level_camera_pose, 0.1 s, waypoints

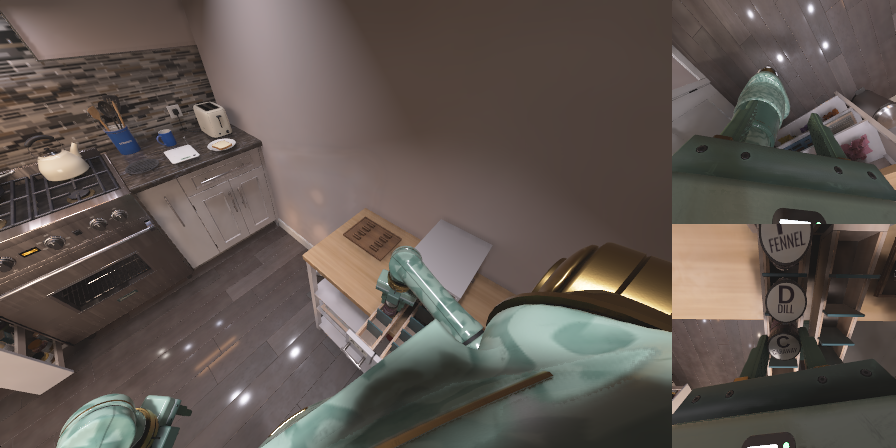R 175 670 324, 1 100 -1, 87 -1 -50, 40. L -336 643 16, 0 100 1, 6 -1 100, 71. Base. Head -31 45. Camera 1660, 0 70 71, 100 0 0
R544668331501600499587499450040 L416661254500600501506499600071 B500500500 E500500

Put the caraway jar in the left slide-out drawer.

R544667331501600499587499451030 L416661254500600501505499600071 E501500
